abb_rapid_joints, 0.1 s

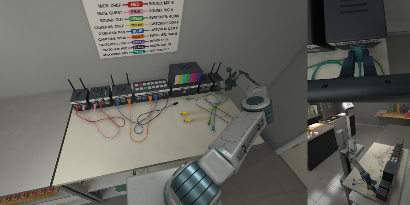R joints 65 80 56 48 -43 45 -33, 657 -510 54, 52 -3 -86, -2 -100 3, 14. Torso joints 588. Base. Camera 0 134 738, 66 -13 -74, -20 -98 0
MoveAbsJ [65.2,79.7,56.3,48.0,-43.1,45.2,-32.7], vmax, fine, tool0;
g_MoveTo 13.7;
Set_torso [587.8];
Set_base [0.0,0.0,0.0];

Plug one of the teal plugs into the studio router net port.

MoveAbsJ [65.4,79.7,56.4,48.4,-43.2,44.4,-32.7], vmax, fine, tool0;
g_MoveTo 23.7;
